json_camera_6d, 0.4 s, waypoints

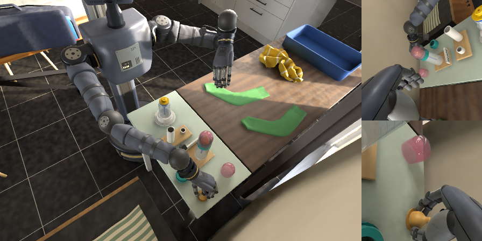R 91 298 775, -4 87 49, 100 2 4, 28, tips 15 25 124, 23 68 125, 7 67 125, -10 40 60, -21 40 54. L 176 -181 822, 27 64 72, 40 -75 52, 73, tips 15 -3 124, 21 -90 126, 4 -91 125, -12 -91 122, -28 -93 108. Base. Camera 825, 5 -56 -83
{"right": {"position": [0.091, 0.298, 0.775], "rotation": [-0.028, -0.491, 0.871, 0.999, 0.020, 0.043], "gripper": 0.028, "thumb": [0.015, 0.025, 0.124], "index": [0.023, 0.068, 0.125], "middle": [0.007, 0.067, 0.125], "ring": [-0.010, 0.040, 0.060], "little": [-0.021, 0.040, 0.054]}, "left": {"position": [0.176, -0.181, 0.822], "rotation": [-0.875, -0.145, 0.462, 0.401, -0.752, 0.524], "gripper": 0.073, "thumb": [0.015, -0.003, 0.124], "index": [0.021, -0.090, 0.126], "middle": [0.004, -0.091, 0.125], "ring": [-0.012, -0.091, 0.122], "little": [-0.028, -0.093, 0.108]}, "base": [0.000, 0.000, 0.000]}

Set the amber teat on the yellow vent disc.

{"right": {"position": [0.091, 0.295, 0.771], "rotation": [-0.028, -0.491, 0.871, 0.999, 0.020, 0.044], "gripper": 0.013, "thumb": [0.016, 0.033, 0.123], "index": [0.023, 0.062, 0.124], "middle": [0.006, 0.063, 0.124], "ring": [-0.010, 0.041, 0.058], "little": [-0.021, 0.040, 0.052]}, "left": {"position": [0.176, -0.181, 0.822], "rotation": [-0.875, -0.145, 0.462, 0.401, -0.752, 0.524], "gripper": 0.073, "thumb": [0.015, -0.003, 0.124], "index": [0.021, -0.090, 0.126], "middle": [0.004, -0.091, 0.125], "ring": [-0.013, -0.091, 0.122], "little": [-0.028, -0.093, 0.107]}, "base": [0.000, 0.000, 0.000]}
